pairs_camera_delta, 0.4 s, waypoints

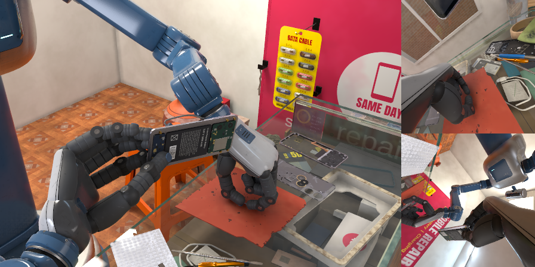R -71 37 652, 81 -49 32, -54 -44 71, 1, tips 21 55 177, 30 77 178, 5 76 178, -18 75 173, -39 75 155. L 98 155 896, 3 86 50, -88 -21 42, 0, tips 24 -54 155, 26 -79 157, 9 -62 105, -14 -57 94, -30 -56 85. Camera 603, 1 -85 -53

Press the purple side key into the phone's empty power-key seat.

R: position x=+0 y=+0 z=+0 rotation rx=+0.1 ry=+0.1 rz=-0.1 grip=-1 thumb thumb_x=+0 thumb_y=+27 thumb_z=-11 index index_x=-1 index_y=-15 index_z=-6 middle middle_x=+1 middle_y=-6 middle_z=-3 ring ring_x=+1 ring_y=-2 ring_z=-1 little little_x=+0 little_y=+1 little_z=+0 | L: position x=+0 y=+2 z=+2 rotation rx=+0.2 ry=+0.0 rz=+0.1 thumb thumb_x=+1 thumb_y=-3 thumb_z=-2 index index_x=+0 index_y=+2 index_z=-2 middle middle_x=+0 middle_y=+1 middle_z=-5 ring ring_x=+0 ring_y=+0 ring_z=-4 little little_x=+0 little_y=+0 little_z=-4
